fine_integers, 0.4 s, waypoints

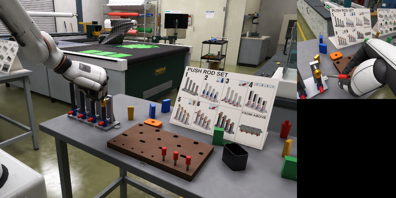R 545 89 167, 40 24 -88, 64 -76 9, 1, tips 22 49 176, 23 81 179, 9 64 89, -15 60 80, -31 59 72. Base. Camera -54 -539 462, 79 51 -33, 55 -83 2
54504,8914,16729,-27800,-10497,-7274,142,2158,4948,17628,2255,8086,17851,941,6353,8883,-1451,5994,7992,-3093,5924,7240,0,0,0

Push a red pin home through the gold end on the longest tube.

52200,23252,18868,-27600,-4997,-9842,0,2334,6360,17218,2463,6728,17398,931,6322,8932,-1484,6036,7949,-3007,5891,7291,-15,-24,-5
